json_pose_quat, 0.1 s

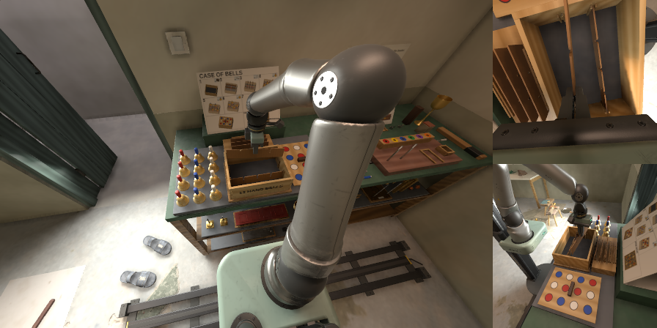R 492 5 183, 0 0 -100, -99 14 0, 2. Camera 7 136 703, 62 -12 -77, -18 -98 0
{"arm": {"position": [0.492, 0.005, 0.183], "rotation": [0.001, 0.656, -0.755, 0.001], "gripper": 0.002}}

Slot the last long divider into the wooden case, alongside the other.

{"arm": {"position": [0.493, 0.006, 0.180], "gripper": 0.000}}
